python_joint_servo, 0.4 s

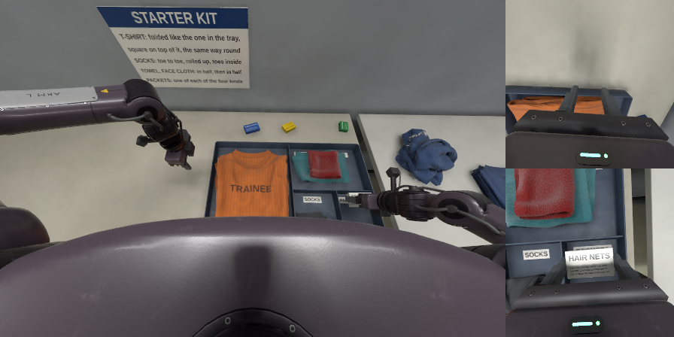R joints 88 113 -126 129 -36 -24 -89, 297 -402 86, 35 0 -94, -1 -100 0, 84. L joints 103 54 -120 116 -67 -6 58, 425 235 150, 8 1 -100, 100 -3 8, 44. Torso joints 823. Base. Head 0 63. Camera 117 -1 693, 45 0 -89, 0 -100 0
right.servo_j([1.527, 1.973, -2.203, 2.249, -0.621, -0.418, -1.557])
right.gripper.move(0.084)
left.servo_j([1.791, 0.948, -2.089, 2.025, -1.177, -0.103, 1.009])
left.gripper.move(0.044)
torso.move(0.823)
base.move(0.000, 0.000, 0.000)
head.move(-0.001, 1.100)

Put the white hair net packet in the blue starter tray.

right.servo_j([1.428, 1.895, -2.180, 2.209, -0.528, -0.411, -1.541])
right.gripper.move(0.083)
left.servo_j([1.789, 0.948, -2.089, 2.025, -1.176, -0.104, 1.009])
head.move(0.001, 1.099)
